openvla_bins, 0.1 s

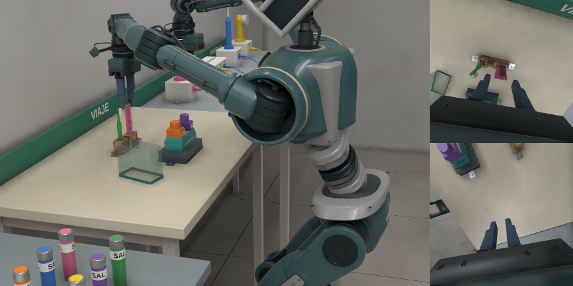R -88 -218 1951, 4 94 33, -89 -11 43, 19. L -256 -134 1841, 3 94 33, 32 -32 89, 46. Base. Camera 617, -3 -94 -33

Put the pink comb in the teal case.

128 128 128 128 128 128 44 128 135 130 128 128 128 107 128 128 128
